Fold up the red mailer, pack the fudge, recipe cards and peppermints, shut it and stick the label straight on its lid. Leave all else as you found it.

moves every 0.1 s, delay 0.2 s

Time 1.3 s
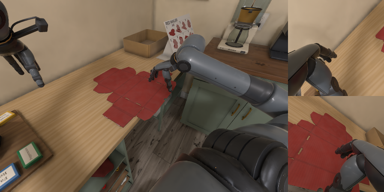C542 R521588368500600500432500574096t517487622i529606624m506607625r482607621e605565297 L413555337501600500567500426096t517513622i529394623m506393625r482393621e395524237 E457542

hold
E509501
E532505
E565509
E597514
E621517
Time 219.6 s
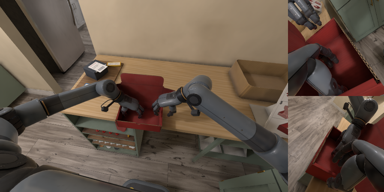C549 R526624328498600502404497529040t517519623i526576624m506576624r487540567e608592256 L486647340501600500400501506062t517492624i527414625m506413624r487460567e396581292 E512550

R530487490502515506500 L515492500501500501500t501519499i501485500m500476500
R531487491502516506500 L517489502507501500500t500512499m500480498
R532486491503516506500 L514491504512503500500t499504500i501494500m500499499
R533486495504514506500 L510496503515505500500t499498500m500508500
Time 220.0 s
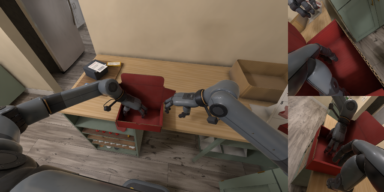C550 R538617323489599507415487551041t517518623i526576624m506576624r487540567e616590238 L490644340501600504400500507095t518508623i528401625m506392625r487460567e397581293 E512550

R535487503505512506500 L508499504517506499500i500501500m500510501
R539487511505511507500 L508501505517506499500t500498500i500501500m500505500
R541487515506511507500 L509501505517506500500
R542487516507511507500 L509501505517506500500
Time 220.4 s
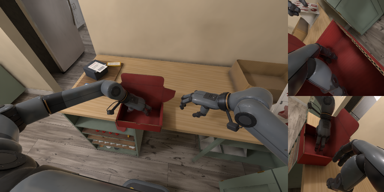C549 R554610325481597517429474565041t517518623i526576624m506576624r487540567e620586223 L495643343503596528401499515090t517507623i528401625m506400625r487460567e396580293 E512550

R540488515507510506500 L508501505516506499500
R524493509504506504500 L507504507513505499500
R507498503 L505507510508503500500
L503506514
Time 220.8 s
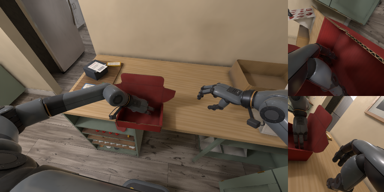C549 R569605331475593529441462572041t517518623i526576624m506576624r487540567e619586216 L499644347507586551403495523089t517506623i528401625m506400624r487460567e396581293 E512550

L503503517501501500500
L503503519
L503502519500501500500t500498501i500502500m500503500
L503502520t500492502i500505501m500506500r500500497
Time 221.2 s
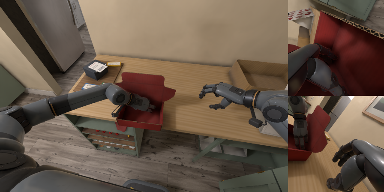C549 R569605331476593529441462572041t517518623i526576624m506576624r487540567e619586216 L501645355508585552403495524089t517506623i528400625m506400624r487460567e400583295 E512550

L503502521500501501500t500486503i499508502m500509501
L503502520m500506501r500500497
L503503520t500496500i500504500m500501500r500500497
L502503520500501501500t500503499i500501500m500497500r500500497
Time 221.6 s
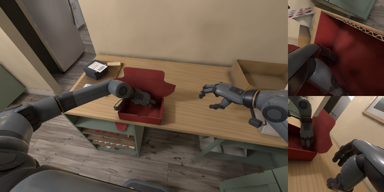C549 R569605331476593529441462572041t517518623i526576624m506576624r487540567e619586216 L502645362509585552404495526072t517495626i528405626m506408625r487460564e405585298 E512550

L503503520t500507499i500499500m500496500r500500497
L503503521t499507499i500498500m500496500r500500497
L502501518501500501500t500506499r500499499
L500492504i500499500
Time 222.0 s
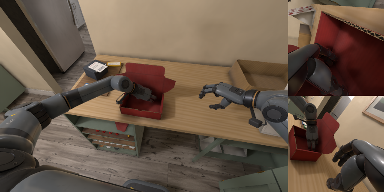C549 R569605331476593529441462572041t517518623i526576624m506576624r487540567e619586216 L504645370510585551404495527079t517499625i528403626m506404625r487460560e410587302 E512550

L498480489t500502499r500499502
L495471479499500500500t500504499i500498499m500498500r500500506
L493469476497499500500
L490474482492498501500r500501505
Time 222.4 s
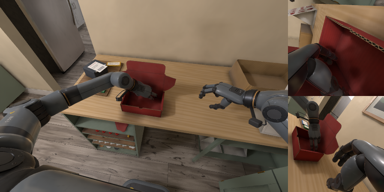C549 R569605331476593528441462572041t517518623i526576624m506576624r487540567e619586216 L503637367510585552404494527084t517503624i528402626m506403625r487459562e406583301 E512550

L488480490486497502500
L487484494483496502500
L486485495483495501500
L486484495483495501500
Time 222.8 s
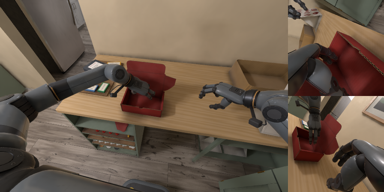C549 R569605331476593529441462572041t517518623i526576624m506576624r487540567e619586216 L498628361506593536403496524088t517506624i528401625m506401625r487460567e402577301 E512550

L485484495483495502500
L484485495483496502500
L482486496484496501500
L474486495489496499500
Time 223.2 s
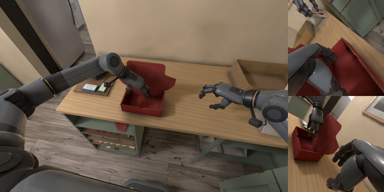C549 R569605331476593529441462572041t517518623i526576624m506576624r487540567e619586216 L491621358502599512402500518088t517506624i528401625m506401625r487460567e402573303 E512550

L464487494493497497500
L456487492496498496500
L451487492498498496500
L451487493499498495500
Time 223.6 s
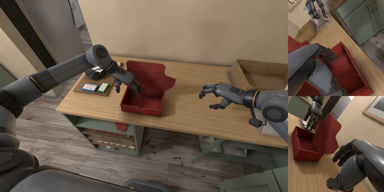C549 R569605331476593529441462572041t517518623i526576624m506576624r487540567e619586216 L473614355506600499401506512088t517506624i528401625m506401625r487460567e394569296 E512550

L452488492499498495500t500498500i500503500m500502500
L452489490499498495500t500492500i499506500m500508500
R500500500 L453489487499497494500t500490500m500510500e481482466
L453490484499497494500t500495500i499505500m500505500e484480466
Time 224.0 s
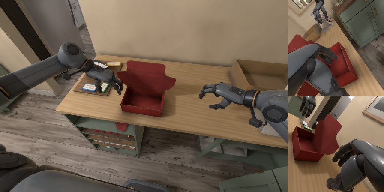C549 R569605331476593529441462572041t517518623i526576624m506576624r487540567e619586216 L454609352513599499401513509082t517503624i528404625m506404625r487460567e383561282 E512550

Re499501500 L453491482499496494500t500498500i500505500m500503500e486476465
L454492481500496494500t500499500i500502500e488479465
L458493481499496495500t500501500i500502500e491497469
L473495488499497497500t500499500i500502500m500502500e495506481
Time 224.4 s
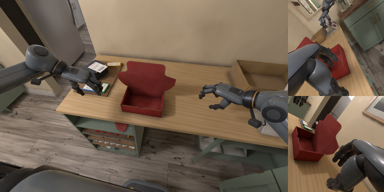C549 R569605331475593528441462572041t517518623i526576624m506576624r487540567e619587216 L434605344523597500403523503070t517497624i528410625m506410625r487460567e377552267 E512550

L490499496t500490500i499507500m500506499r500500498
Lt500498500i500501500m500501500r500500499
Lt500495500i500503500m500503500
Lt500504499i500497500m500497500r500500501
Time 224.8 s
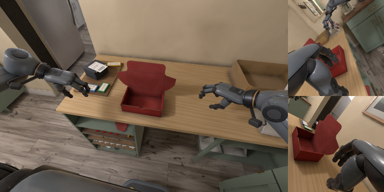C549 R569605331476593529441462572041t517518623i526576624m506576624r487540567e619587216 L427603341526597500403526501062t517492624i527414625m506414625r487460566e375553261 E512550

L499501499
R499499499
R499499498
R500499498
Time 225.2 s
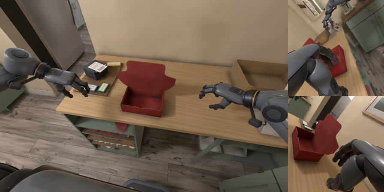C549 R569605331476593529441462572041t517518623i526576624m506576624r487540567e619587216 L427604341526597500403526501067t517495623i527412625m506411624r487460567e375554261 E512550

R500499499
hold
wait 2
L501499501501500499500
L503497504502499498500
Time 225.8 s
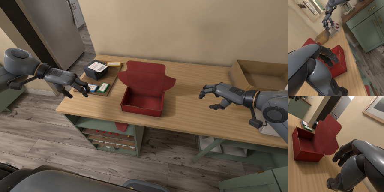C549 R569605330476593529441462572041t517518623i526576624m506576624r487540567e619586216 L427604341526597500403526500067t517495623i527412625m506411624r487460567e375554261 E512550

L506494510505497497500e500503500
L509492516508495495500e500502499
L511488521511493493500e500505498
L511483527513491491500e500506499
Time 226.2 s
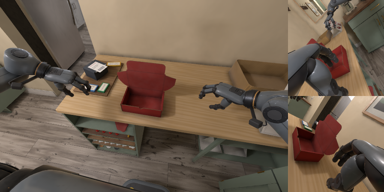C549 R569605330476593529441462572041t517518623i526576624m506576624r487540567e619586216 L430601346530595508405531498067t517495623i527412625m506411624r487460567e375555261 E512550

L511478532515488490500e500508498
L509474535516485489500e500511496
L506469538517483488500e500510495
L500466540517480487500e501514497
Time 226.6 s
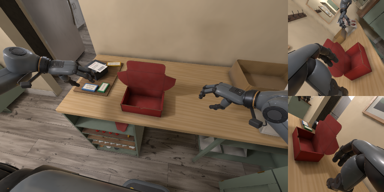C549 R569605330476593529441462572041t517518623i526576624m506576624r487540567e619586216 L434593358539587530410543491067t517495623i527412625m506411624r487460567e375558261 E512550

L493463540517477487500e501514495
L485463539515474487500e501514494
L477466536512472487500e502517495
L469471532509471488500e503518496
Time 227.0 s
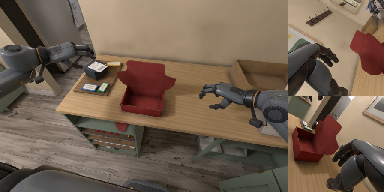C549 R569605330476593529441462572041t517518623i526576624m506576624r487540567e619586216 L433577377539568561426563478067t517495623i527412625m506411624r487460567e376563259 E512550

L462478527505470489500e503517496
L458487521501470489500e504520496
L457497514496471490500e504518496
L458506508492472491500e505519496
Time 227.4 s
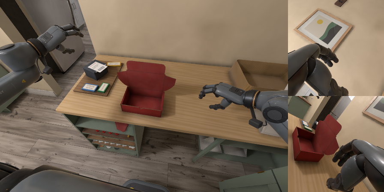C549 R569605330476593529441462572041t517518623i526576624m506576624r487540567e619586216 L418566391519557580453577457067t517495623i527412625m506411624r487460567e377569258 E512550

L462516500488474492500e505518497
L467524494484477492500e505517497
L472528489482481493500e506517498
L477526486482484494500e507517501
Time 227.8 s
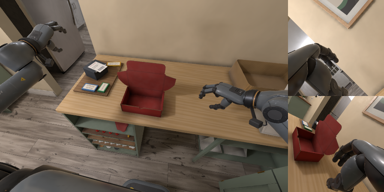C549 R569605330476593529441462572041t517518623i526576624m506576624r487540567e619586216 L398572393495570571490570430067t517495623i527412625m506411624r487460567e379576256 E512550

L482525484482486494500e508516503
L488524483481489494500e507514505
L493523481482492495500e507513505
L498521481483495495500e507511505
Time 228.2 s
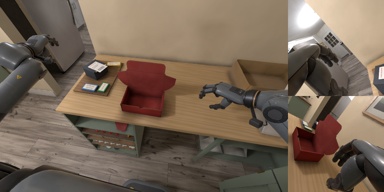C549 R569605330476593529441462572041t517518623i526576624m506576624r487540567e619586216 L390584386490586550509551415067t517495623i527412625m506411624r487460567e382584257 E512550

L502518482484497495500e506509505
L504515483486498496500e505508505
L504512485488500497500e504507504
L504509488491501498500e503504503
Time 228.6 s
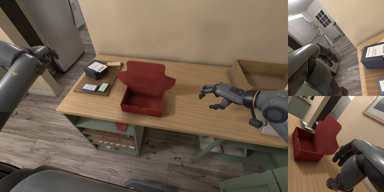C549 R569605330476593529441462572041t517518623i526576624m506576624r487540567e619586216 L390593377494596527518527406067t517495623i527412625m506411624r487460567e385588259 E512550

L503506491493500498500e502503502
L502503495496500499500e502502502
L501501498
hold
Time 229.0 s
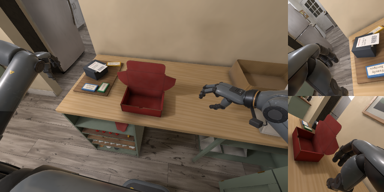C549 R569605330476593529441462572041t517518623i526576624m506576624r487540567e619586216 L392596372497599514518515403067t517495623i527412625m506411624r487460567e386590260 E512550

hold
hold
B507500493
B521500478
L502501504499500500500 B536499461
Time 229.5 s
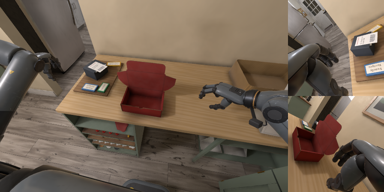C549 R569604331476593529441462571041t517518623i526576624m506576624r487540567e619586217 L392596372497599514518515403067t517495623i527412625m506411624r487460567e386590261 E512550

R504504506 B546498450
L504503506 B551497446
R502501500 L502500501 B549498450
B539498461
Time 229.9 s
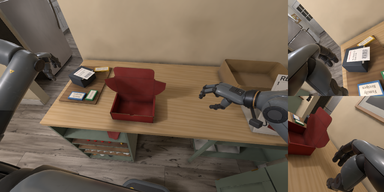C550 R570605330476593529441463572041t517518623i526576624m506576624r487540567e620586215 L392597372498599513518514403067t517495623i527412625m506411624r487460567e388590265 E512550

B524499477
R497497496 L497498495 B509500493
L496498494
hold
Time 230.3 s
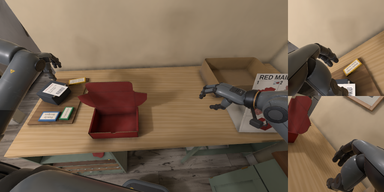C550 R569605330475593528441463572041t517518623i526576624m506576624r487540567e618586214 L392597371497599513518513403067t517495623i527412625m506411624r487460567e385590258 E512550

hold
hold
hold
R500500500
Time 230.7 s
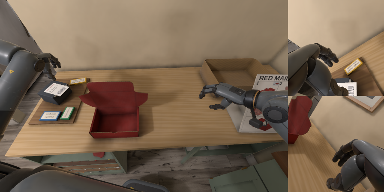C549 R569605330476593529441462572041t517518623i526576624m506576624r487540567e619586216 L392597371497599513518514403067t517495623i527412625m506411624r487460567e386590260 E512550

hold
hold
hold
L499513514499499500500
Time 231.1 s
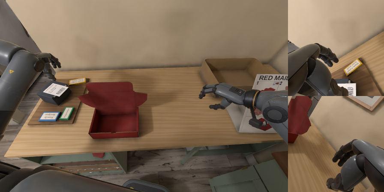C549 R569605330476593529441462572041t517518623i526576624m506576624r487540567e619586216 L392597372498599514518514403067t517495623i527412625m506411624r487460567e386590260 E512550

L496526528497498499500
L495530533497498499500
L495530533497498500500
L495530532498497500500
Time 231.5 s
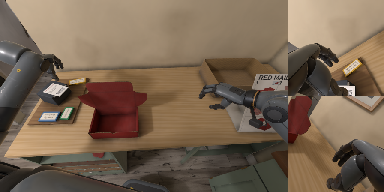C549 R569605330476593529441462572041t517518623i526576624m506576624r487540567e619586216 L391604379498599510520510403067t517495623i527412625m506411624r487460567e388590268 E512550

L496529532498497499500
L496529532498498499500
L495530532498498500500
L495531532497498500500
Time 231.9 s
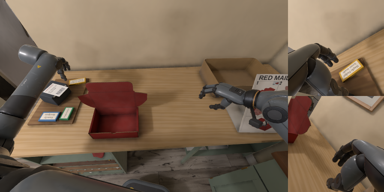C549 R569605330476593529441462572041t517518623i526576624m506576624r487540567e619586216 L389617393499600506524506403067t517495623i527412625m506411624r487460567e394590281 E512550

L496528530498498500500
L498516519
L500505506500499500500
hold
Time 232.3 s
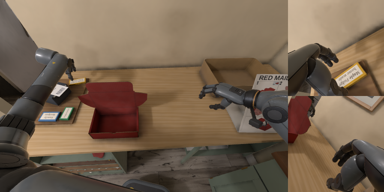C550 R569605330476593528441463572041t517518623i526576624m506576624r487540567e619586215 L387630406500600501527501404067t517495623i527412625m506411624r487460567e402588293 E512550

hold
hold
hold
L499500501
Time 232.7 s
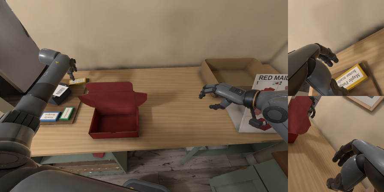C549 R569605330476593529441462572041t517518623i526576624m506576624r487540567e619586216 L387630407500600501527501404067t517495623i527412625m506411624r487460567e402588293 E512550

L498500501
L499500500
hold
hold
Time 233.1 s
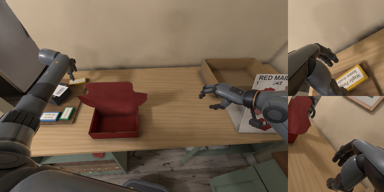C549 R569605330476593529441462572041t517518623i526576624m506576624r487540567e619586216 L387630407500600501527501404067t517495623i527412625m506411624r487460567e402588294 E512550

L500514500
L500527500
L501529500
L501524501
L500519500
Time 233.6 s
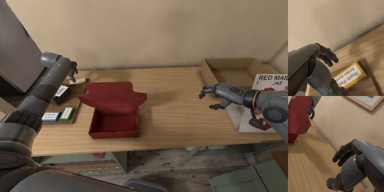C549 R569605330476593529441462572041t517518623i526576624m506576624r487540567e619586216 L387639407500600501527501404067t517495623i527412625m506411624r487460567e405590294 E512550

L500514500
L500508500
hold
hold
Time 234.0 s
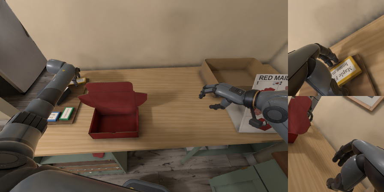C549 R569605330476593529441462572041t517518623i526576624m506576624r487540567e619586216 L387645407500600501527501404068t517496623i527412625m506411624r487460567e407592294 E512550

Lt500495500i500503500m500503500
Lt500490500i499509500m500508500
Lt500486500i499512500m500512500
Lt500492500i499507500m500508500
Lt500491500m500503500r500500499
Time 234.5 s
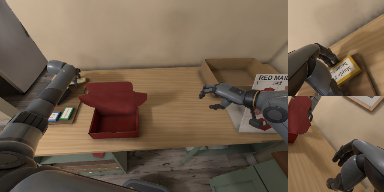C549 R569605330476593529441462572041t517518623i526576624m506576624r487540567e619586216 L387645407500600501527501404054t517490623i527419625m506418624r487460567e406592295 E512550

Lt501480497i499508499m500507498r500500497
Lt502468493i499514497m500512496
Lt503468492i499515497m500514496r500500497
Lt503469492i499517497m500516496r500500497
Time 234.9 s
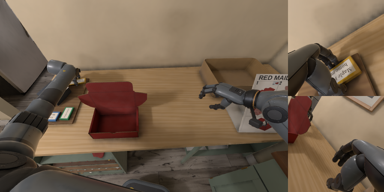C549 R569605330476593529441462572041t517518623i526576624m506576624r487540567e619586216 L387645407500600501527501404045t516484623i526422625m506422624r487460565e406592295 E512550

Lt503470493i499516498m500515497r500500497
Lt503473494i499514498m500514497r500500497
Lt503475495i499513498m500512497r500500497
Lt503479496i499510498m500509498
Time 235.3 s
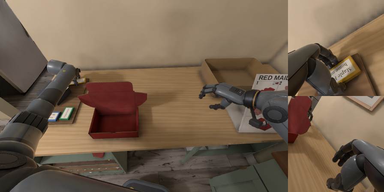C549 R569605330476593529441462572041t517518623i526576624m506576624r487540567e619586216 L387645407500600501527501404044t516483623i526423625m506423624r487460561e406592295 E512550

Lt502482497i499509499m500508498r500499498
Lt502484498i499508499r500499498
Lt502485498m500507498
Lr500499499
L500500500t502483497m500508498
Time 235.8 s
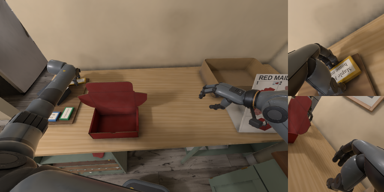C549 R569605330476593529441462572041t517518623i526576624m506576624r487540567e619586216 L387645407500600501527501404045t516484623i526423625m506422624r487459557e407592295 E512550

L500492500
L500480500t502481497i499510498m500509498r500499499
L500466500
L500458499
L500455499
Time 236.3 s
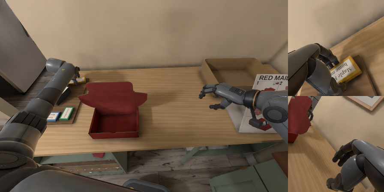C550 R569605330476593528441463572041t517518623i526576624m506576624r487540567e619586216 L387637407500600501527501404045t517484623i526423625m506422624r486457556e404590293 E512550

L500455498500501500500
L501462491500504500500
L501470483500507500500
L502481474500511500500
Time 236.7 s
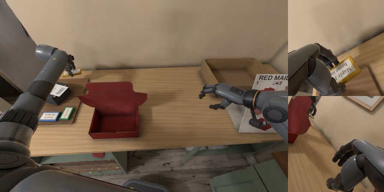C550 R569605330476593528441462572041t517518623i526576624m506576624r487540567e619586216 L387618405499600502525502403045t517484623i526423624m506422624r486457556e399586292 E512550

L503490466499515500500e478499468
L503497461499517500500
L503499459499518500500
L504500458499519499500
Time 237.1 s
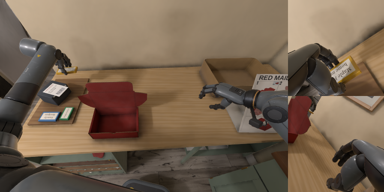C549 R569605330476593529441462572041t517518623i526576624m506576624r487540567e619586216 L388613394499600502507502400045t516484623i526423624m506422624r486457556e390586279 E512550

L504500458499519499500
L504501458498518500500
L504501457498518500500
L504500457499519499500
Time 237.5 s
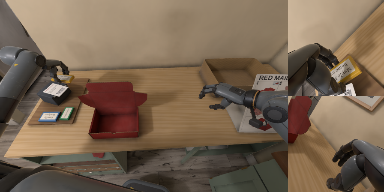C549 R569605330476593529441462572041t517518623i526576624m506576624r487540567e619586216 L390613373499600501476501403045t516484623i526423624m506422624r486457556e385587263 E512550

L503500458499519499500
L504501459498518500500
L505501460498518500500
L506501463499518499500
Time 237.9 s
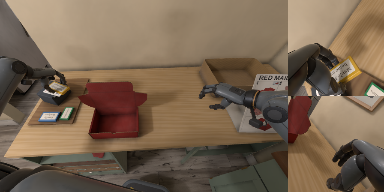C549 R569605330476593529441462572041t517518623i526576624m506576624r487540567e619586216 L392613354499600501450500414045t516484623i526423624m506422624r486457556e384588249 E512550

L507502466499519499500
L509502470499519500500
L512502474499518500500
L514503477498518499500
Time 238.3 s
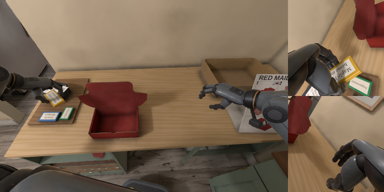C549 R569605330476593529441462572041t517518623i526576624m506576624r487540567e619586216 L394613341499600501430500429045t517484623i526423624m506422624r486457556e384589240 E512550

L515503480498518499500
L516503482499518500500
L517503483500518500500
L517503483499518499500
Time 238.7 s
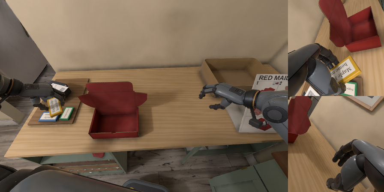C549 R569605330476593529441462572041t517518623i526576624m506576624r487540567e619586216 L401614330499600500411499454045t516484623i526423624m506422624r486457556e385589237 E512550

L517503483499518499500
L520503485500517500500
L524503487500515500500
L530503491499511500500
